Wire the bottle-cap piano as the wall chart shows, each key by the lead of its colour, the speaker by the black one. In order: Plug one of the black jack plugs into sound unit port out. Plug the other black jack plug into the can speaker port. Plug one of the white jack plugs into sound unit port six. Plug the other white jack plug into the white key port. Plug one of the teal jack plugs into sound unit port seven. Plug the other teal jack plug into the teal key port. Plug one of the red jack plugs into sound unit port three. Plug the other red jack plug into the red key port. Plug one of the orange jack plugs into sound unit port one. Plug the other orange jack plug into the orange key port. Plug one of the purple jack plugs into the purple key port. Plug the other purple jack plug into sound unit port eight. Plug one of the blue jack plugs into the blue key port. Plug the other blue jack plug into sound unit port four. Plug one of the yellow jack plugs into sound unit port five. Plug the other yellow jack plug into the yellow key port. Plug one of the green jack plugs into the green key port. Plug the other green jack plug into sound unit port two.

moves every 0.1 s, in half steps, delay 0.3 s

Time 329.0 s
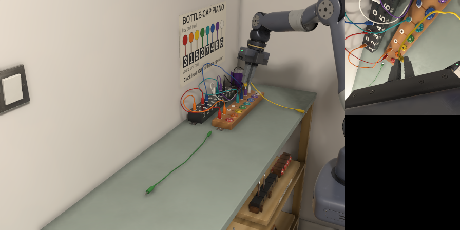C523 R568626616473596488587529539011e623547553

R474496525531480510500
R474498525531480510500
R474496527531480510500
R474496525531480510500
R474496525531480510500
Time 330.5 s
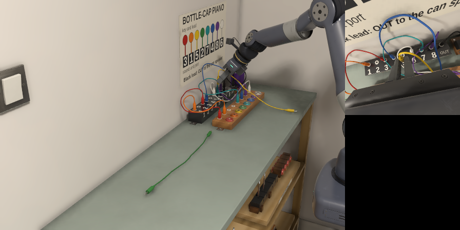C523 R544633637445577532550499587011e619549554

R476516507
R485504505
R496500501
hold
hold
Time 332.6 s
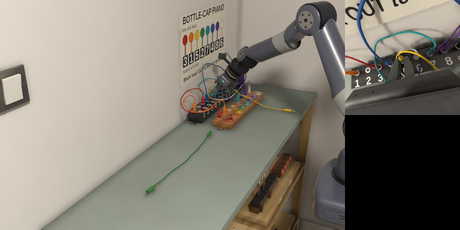C523 R537647639443575534550499586011e611556562

R502498498
R502496498
hold
hold
R502496498500500500510
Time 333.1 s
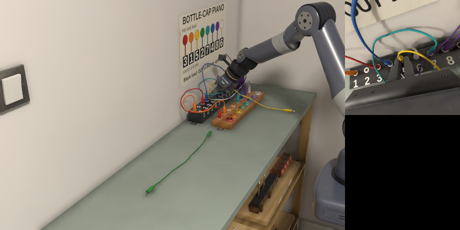C523 R537648639444576533550500586011e611557562

R502496498500500500509
hold
hold
hold
hold
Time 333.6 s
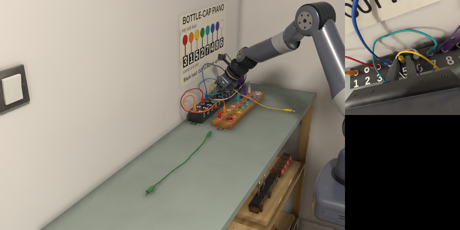C523 R537648639444576533550500587020e611557562

R514470491
R528440481
R535422480499500496500
R530422482496500491500
R528424483493498484500
R533436480488498477500
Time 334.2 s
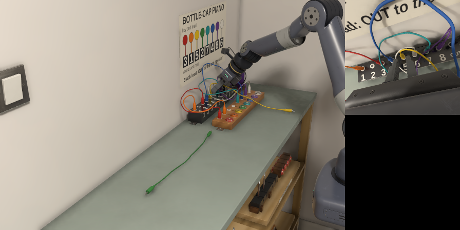C523 R541639637444577533550500587020e614553558

R542450476486498471500
R553464470484498468500
R560474465482498466500
R567480462483496464500
R569482461482496466500
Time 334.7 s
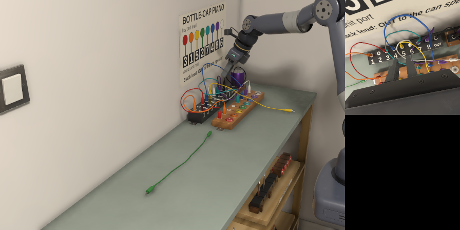C523 R551622631461589524548498588020e620547550

R569484461482496466500
R568490467482496466500
R566500475483496464500
R566514489483496464500
R563526500482498466500
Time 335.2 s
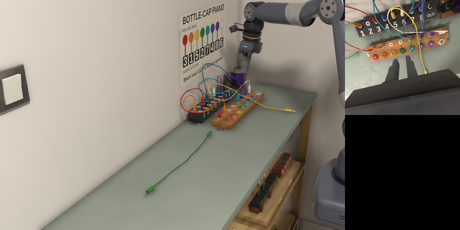C523 R569617622490599509544496590020e622545547

R563534511482498466500
R562540517482496466500
R560542518482496466500
R558544516483496464500
R551546512485496464500
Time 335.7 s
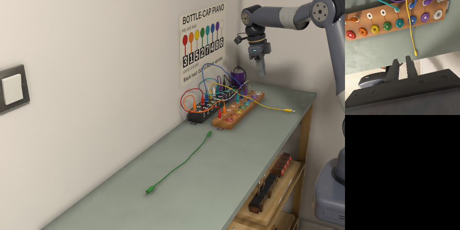C523 R587622621523597494540496591020e619549554

R543552511484496466500
R535556507484498466500
R530560504484496466500
R526562503484496466500
R522556504486496469500
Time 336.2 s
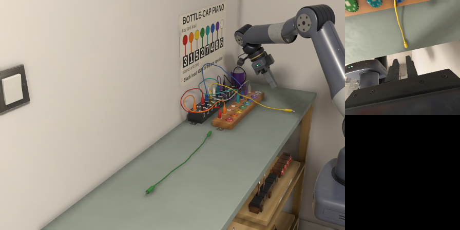C523 R600636626553583481536498593020e612559567

R514536503492498480500
hold
R500498498500500500500
R500498498
R505502497
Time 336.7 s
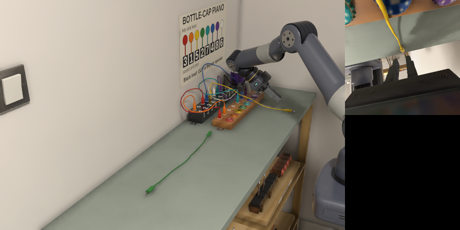C523 R606649627572564474534500594020e604574578

R520514492
R533526488500502500500
R535530489
R531530490
R524526491
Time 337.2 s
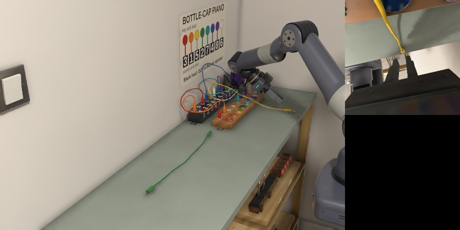C523 R608651626572564474534500594020e605574578

R518522493
R509512496
hold
hold
R500498500500500502480
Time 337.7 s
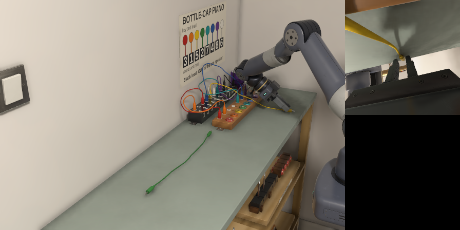C523 R615659624572564474534500594020e608573579

hold
hold
hold
hold
hold
R493482496505502507500
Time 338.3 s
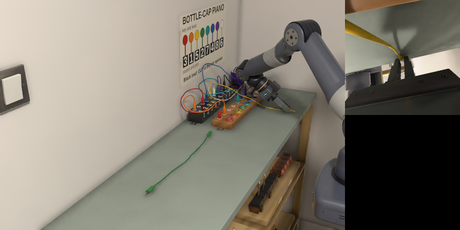C523 R615659624572564474534500594011e608573579

R483464494507502516500
R475458495512502523500
R469464494513504527500
R463466492514504529500
R458468494514504531500
R456472493514504533500
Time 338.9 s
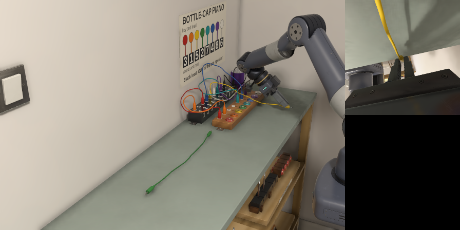C523 R611653623564573476536499593011e610567574

R455474493516504534500
R451474492516504534500
R449474490516502534500
R451474492516502532500
R451472492516504532500
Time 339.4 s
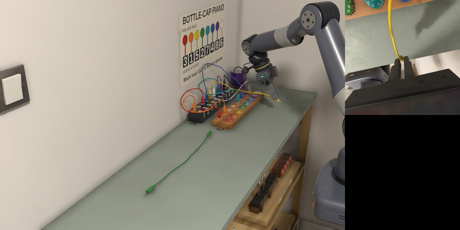C523 R600645621539591485540498592011e616556564

R451472492514504533500
R451472492516504534500
R450476494516504532500
R450480494516502532500
R449488492516502534500
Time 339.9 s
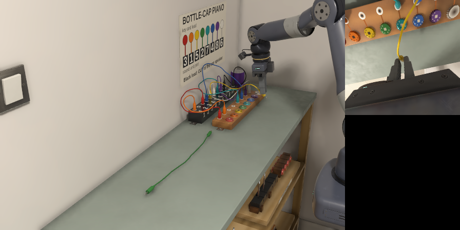C523 R586638619509600498543498590011e621548553

R447498491514502533500
R446506493514502531500
R444512493516504534500
R448516494516504534500
R452518496516502532500
